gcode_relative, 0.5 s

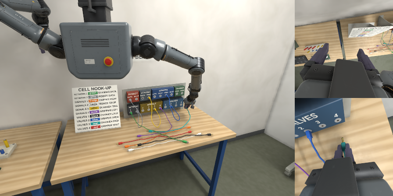R 451 -606 95, 52 11 -85, 22 -98 0, 13. L 243 438 623, 10 -1 -99, 2 -100 2, 94. Base. Camera -850 -263 714, 93 2 -38, 2 -100 0

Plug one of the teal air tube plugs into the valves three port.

T1 G91 G1 X29.8 Y60.8 Z-9.0 A0.2 B-0.2 C7.0 S0.0
